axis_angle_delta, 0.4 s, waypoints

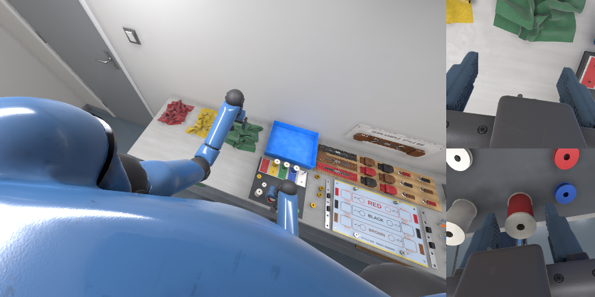R 334 -178 880, 0 -1 -100, 0 -100 1, 55. L 587 148 1086, 20 0 -98, 0 -100 0, 94. Base. Camera 91 23 1752, 44 17 -88, 36 -93 0

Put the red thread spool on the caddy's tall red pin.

right position: 0.1 0.0 -0.9; rotation: -0.09 -0.99 0.06 0.1; gripper: 1.8
left position: 0.0 0.0 0.0
base: 0.0 0.0 0.0
